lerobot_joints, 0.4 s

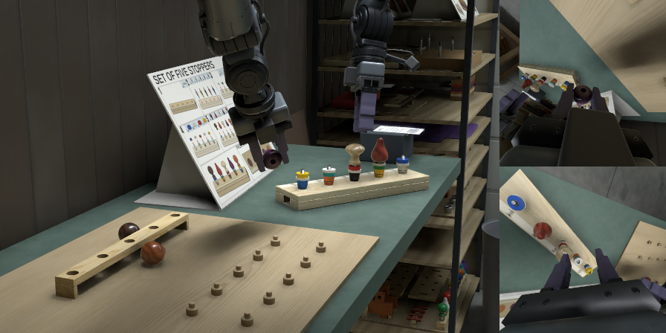R joints 78 38 -100 102 -64 0 109, 429 -119 154, -10 27 -96, -67 70 26, 46. L joints 80 54 -116 109 -28 -2 -82, 446 154 132, 17 -52 -84, 65 70 -31, 34. Torso joints 687. Base. Camera -398 1196 439, 63 -74 -23, -76 -65 -1
{"right_j1.pos": 78.4, "right_j2.pos": 38.3, "right_j3.pos": -99.8, "right_j4.pos": 101.9, "right_j5.pos": -64.1, "right_j6.pos": -0.1, "right_j7.pos": 108.9, "right_grip.pos": 49, "left_j1.pos": 80.3, "left_j2.pos": 53.9, "left_j3.pos": -115.8, "left_j4.pos": 108.7, "left_j5.pos": -28.4, "left_j6.pos": -2.3, "left_j7.pos": -81.5, "left_grip.pos": 36, "t1.pos": 686.6, "forward.pos": 0.0, "left.pos": 0.0, "turn_left.pos": 0.0}

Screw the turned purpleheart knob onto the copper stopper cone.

{"right_j1.pos": 78.4, "right_j2.pos": 37.8, "right_j3.pos": -100.8, "right_j4.pos": 101.1, "right_j5.pos": -56.5, "right_j6.pos": 5.9, "right_j7.pos": 73.7, "right_grip.pos": 49, "left_j1.pos": 73.4, "left_j2.pos": 57.9, "left_j3.pos": -117.8, "left_j4.pos": 113.8, "left_j5.pos": -7.1, "left_j6.pos": 1.1, "left_j7.pos": -116.4, "left_grip.pos": 0, "t1.pos": 686.8, "forward.pos": 0.0, "left.pos": 0.0, "turn_left.pos": 0.0}
